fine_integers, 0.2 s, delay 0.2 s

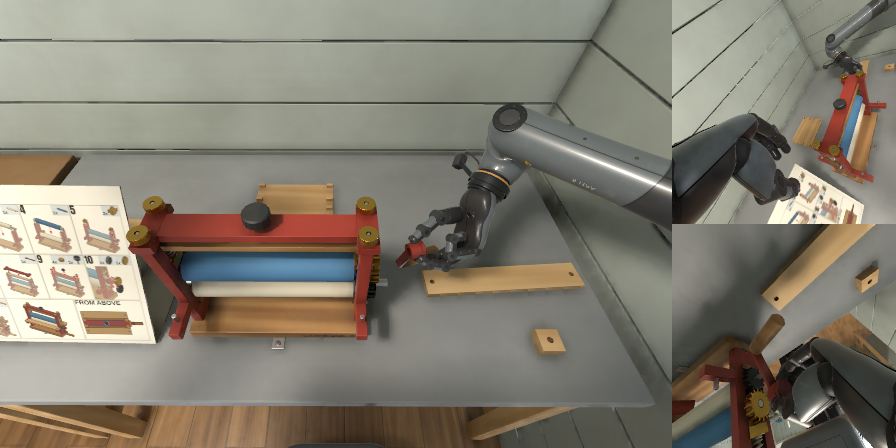R 440 -143 165, -37 92 -12, -55 -32 -77, 17, tips 17 28 123, 25 63 124, 6 60 125, -14 43 57. L 376 350 448, 1 -1 -100, -82 57 -1, 37, tips 17 -20 124, 26 -74 125, 6 -74 125, -13 -40 67. Base. Head 0 50. Camera 127 0 610, 64 0 -77, 0 -100 0
44021,-14301,16509,-17382,2622,7921,1725,1657,2798,12271,2499,6307,12395,560,6040,12480,-1355,4282,5655,37553,35032,44789,-14468,27798,-155,3725,1691,-2007,12386,2596,-7379,12515,560,-7385,12451,-1308,-4000,6666,0,0,0,-17,8813

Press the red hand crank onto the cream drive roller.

41332,-12584,15035,-16208,5892,8018,232,2087,6257,10774,2399,4810,11848,560,3641,11041,-1337,4213,5639,37524,35037,44798,-14466,27791,-155,3744,1747,-1975,12351,2579,-7377,12516,560,-7370,12446,-1323,-3999,6676,-2,-1,0,-15,8810
